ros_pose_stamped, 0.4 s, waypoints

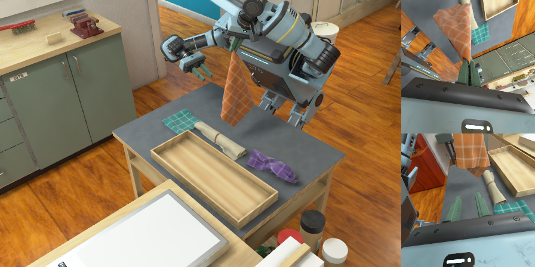R 449 -34 1026, 0 93 -37, 100 0 -1, 32. L 477 167 1235, 7 -42 -90, 79 -53 31, 3. Base. Camera 1408 1125 1890, -48 -62 -62, -76 65 -6
right_pose: {position: {x: 0.4492, y: -0.0340, z: 1.0260}, orientation: {x: -0.588, y: -0.583, z: -0.395, w: 0.398}}
right_gripper: {position: 0.0319}
left_pose: {position: {x: 0.4775, y: 0.1669, z: 1.2347}, orientation: {x: 0.873, y: 0.436, z: -0.064, w: 0.209}}
left_gripper: {position: 0.0027}
base: {forward: 0.0000, left: 0.0000, turn_left: 0.000}

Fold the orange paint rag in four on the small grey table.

left_pose: {position: {x: 0.4774, y: 0.1670, z: 1.2345}, orientation: {x: 0.861, y: 0.460, z: -0.068, w: 0.206}}
left_gripper: {position: 0.0048}
